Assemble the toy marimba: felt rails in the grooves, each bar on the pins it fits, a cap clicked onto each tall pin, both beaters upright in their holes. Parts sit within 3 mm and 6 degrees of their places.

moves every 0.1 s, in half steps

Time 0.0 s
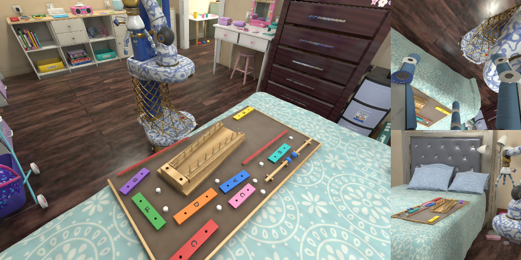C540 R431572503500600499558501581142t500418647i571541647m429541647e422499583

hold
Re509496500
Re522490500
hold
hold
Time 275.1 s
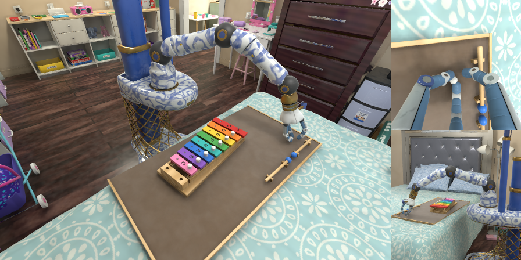C540 R618640409534592483503481402020t500487647i519511646m484511648e536547460

Rt500495498m510489495
Rt500496498m510488494
Rm508490494
Rt500505498m504493495
hold
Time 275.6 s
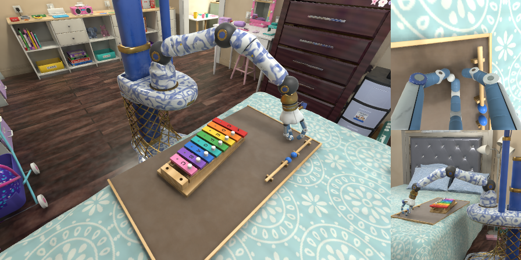C540 R618640409534592483503481402020t500478646i519511646m492504645e536547460

hold
R500496500
R500490500
R500486500
R500488500
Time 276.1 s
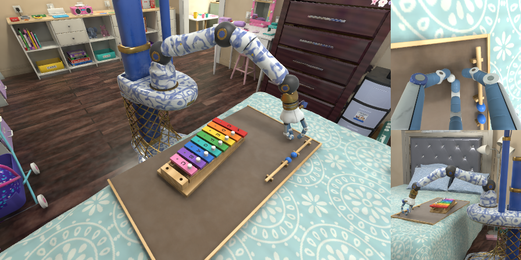C540 R618638409534592483503481402020t500479646i519511646m491505644e535546461

hold
hold
hold
R498484499
R496464500
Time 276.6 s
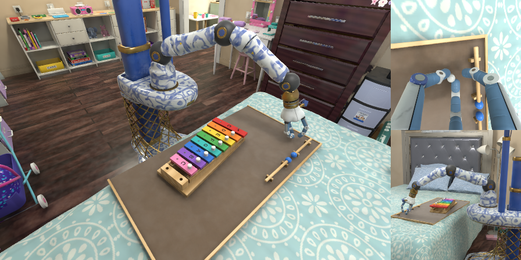C540 R618635408534592483503481402020t500479646i519511646m491505644e535545461

R481442499503504499500
R463430496505506498500
R434432494508510497500
R408446494511512498500
R391464492514512497500
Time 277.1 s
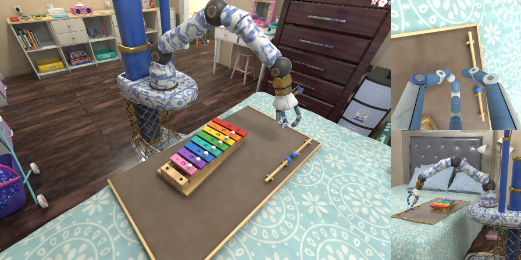C540 R605621408536592485496486401020t500479646i519511646m491505644e525527462

R386478490514512497500
R381488491514514497500
R381494493514514497500
R381498491514512497500
R384500490513512499500
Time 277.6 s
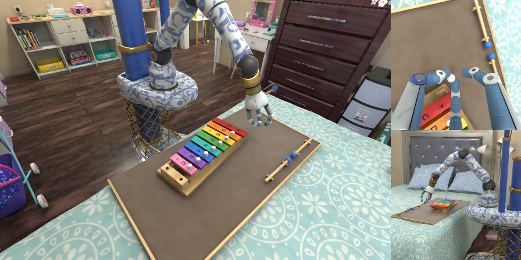C540 R572618405539592492483499402020t500479646i519511646m491505644e505511457

R392502491513510499500
R409502493511508500500
R436508494
R460514498504502501500
R482512497
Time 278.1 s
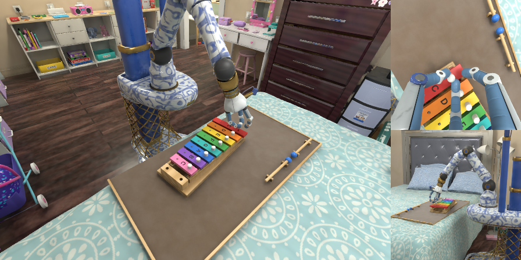C540 R554620404539592496478505403020t500479646i519511646m491505644e494506454

R494504498
hold
hold
R500500500500502500500
R497502501500512500500
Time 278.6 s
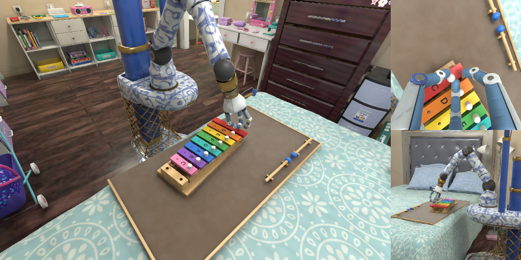C540 R553620404539592495476505403020t500479646i519511646m491505644e494506454

R496502500500524500500
R496502500500530500500
R496502499500530500500
R496504499499528502500
R496504499497526501500
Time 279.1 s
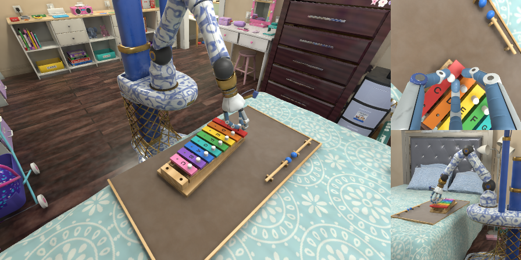C540 R552621403536592486453505412020t500479646i519511646m491505644e495505457

R497506501498518499500
R499510502
R500512500
R500512500
R500510500
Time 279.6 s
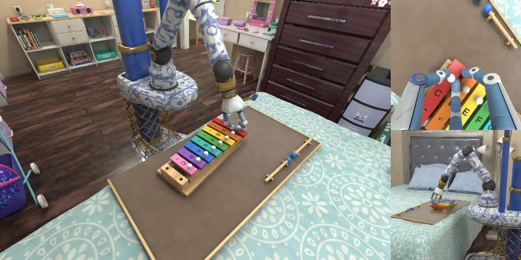C540 R552623403536592483448505415019t500479646i519511646m491505644e496505458

R500512500
hold
hold
hold
R500500500t500504498m496502502
R500498500t500501500m499501501
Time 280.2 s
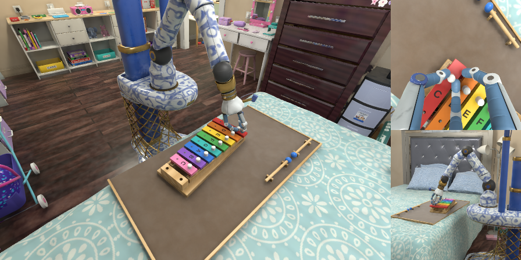C540 R552624403536592483448505415020t500479646i519511646m491506644e497506457

Rt500499500m500500499
Rt500498500i501501500m500499499
R501498498t500497500i502501500m499500499
R500494500i503502500m498500500
R500488500t500498500i501500500
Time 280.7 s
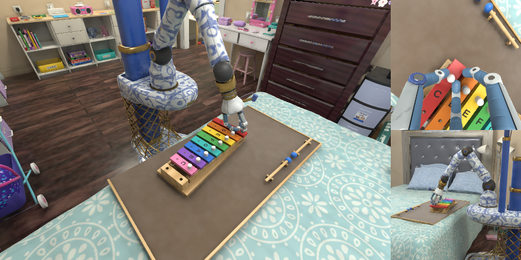C540 R552624403536592483448505415024t500477646i521512646m489507644e497506457

R500484500501500503500t500499500m494503501
R505480504505500510500m492504502
R509480510508500518500m493504502
R506486507507500516500m495503501
Ri500501500m497502501
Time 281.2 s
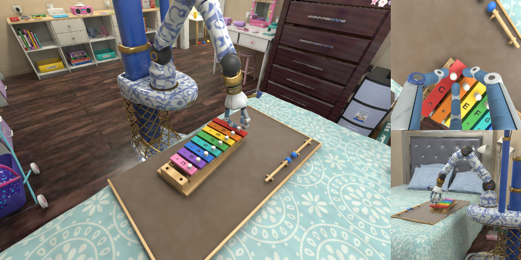C540 R553619405527595487448504415030t500476646i521511646m481511646e501505463

hold
hold
R500500500499500502500t500502500i498499500m502499500
R500500500505500510500t500504500i496498500m504498500
R502500501510500519500t500504500
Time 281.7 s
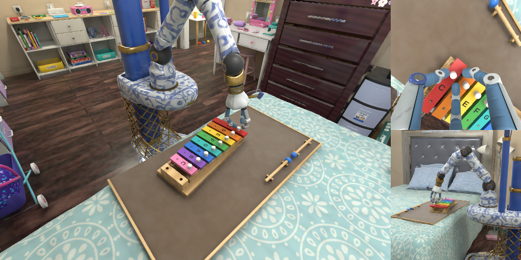C540 R553619404524596489447503415029t500477646i519511646m481511646e503506463

R504502501510500523500t500504500i496498500m504498500
R502502501510500525500t500504500i496497500m504498500
R502502501511500528500t500504500i496497500m504498500
R502502501510500525500t500504500i496497500m504498500
R502502501507500516500t500504500i496498500m504497500
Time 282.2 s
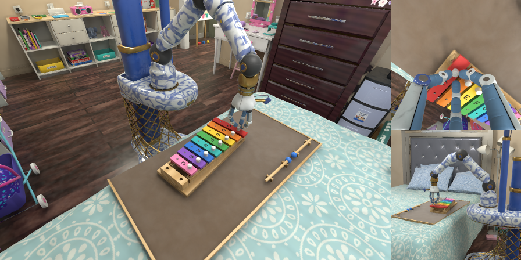C540 R553620405501600498447499415014t500484646i513507647m487508647e513513463

R500502500t500504500i496498500m504497500
R500502500t500504500i496498500m504497500
R499504502t500504500i496497500m504498500
R499506502t500504500i496497500m505498500
R500508500t500504500i495497500m505498500
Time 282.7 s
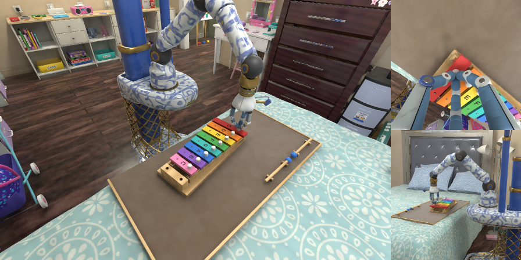C540 R553621405499600499447499415002t500490646i508504647m493504647e514515463

R500510500t500504500i495498500m504497500
R500510500t500505500i499500499m501499499
R500514500t500503498i495497497m505497497
R502518501t500505497i491495495m509495495
hold
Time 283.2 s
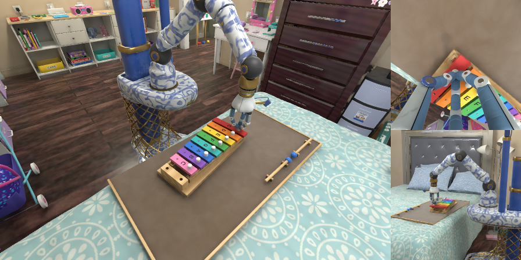C540 R553622405500600499447499415000t500492647i507503647m493503647e515515462

R501500498t500505497
hold
Rm509496495
R502502501
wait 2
R502500501i492496495
R502498501501500498500t500500499i497499497m504499497
R502488501t500490500i508505499m493505499
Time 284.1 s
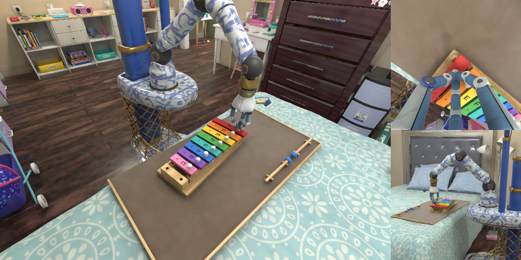C540 R553621405499600499447499415000t500492646i506503647m493503647e514515462

R503480499t500485500i517510500m483510500
R509478488500498500500t500481501i518511501m482511501
R519482473498492499500
R537490450497474497500
R551496428493456495500
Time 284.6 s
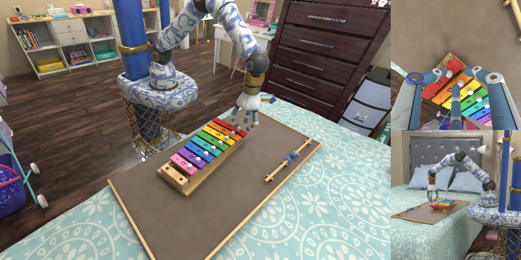C540 R557617400501600498454499411040t500471647i524514647m476514647e515517459

R558500415490442494500
R561500414486432492500
R561500414485428494500
R560506416482428495500
R560514418482430495500
